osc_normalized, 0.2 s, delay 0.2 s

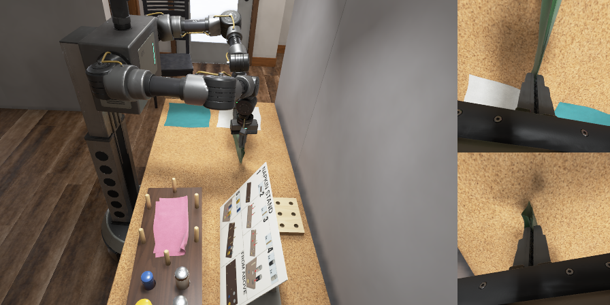R 543 -112 148, 0 0 -100, -99 -17 0, 2. L 508 88 149, 0 0 -100, -98 -18 0, 2. Base. Camera 494 -1096 934, 0 76 -65, 100 6 6

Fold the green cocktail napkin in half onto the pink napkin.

[-0.047, -0.020, 0.078, -0.002, -0.005, 0.055, 0.99, -0.092, -0.027, 0.071, -0.002, 0.001, 0.054, 1.00, 0.000, 0.000, 0.000]
